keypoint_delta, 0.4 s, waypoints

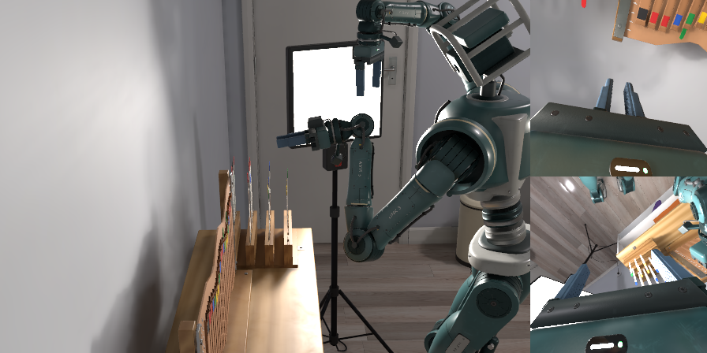R 275 423 1833, 0 100 0, -49 0 -87, 110. L 27 517 1650, -99 17 2, -2 0 -100, 21. Base. Camera 849, -1 35 94, 100 3 0

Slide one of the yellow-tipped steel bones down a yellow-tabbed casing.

R500500500 L552595605499500499499500499 B500500500
